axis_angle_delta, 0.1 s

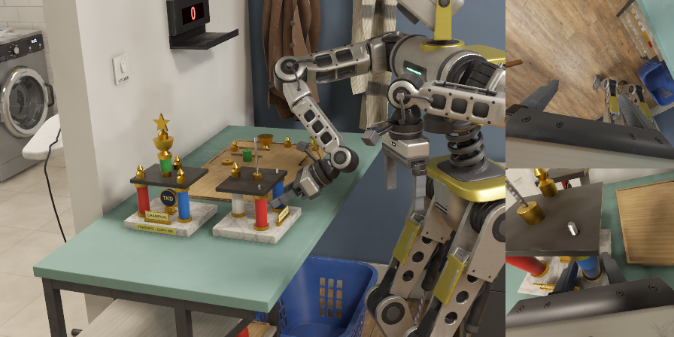R 433 -128 55, 77 -35 -53, -41 -91 0, 46. L 308 350 229, 0 0 -100, 0 -100 0, 110. Base. Camera 937 1616 793, -23 -91 -34, -96 26 -5

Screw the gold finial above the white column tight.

right position: -0.2 0.1 0.2; rotation: 0.45 0.89 -0.06 0.2
left position: 0.0 0.0 0.0
base: 0.0 0.0 0.0
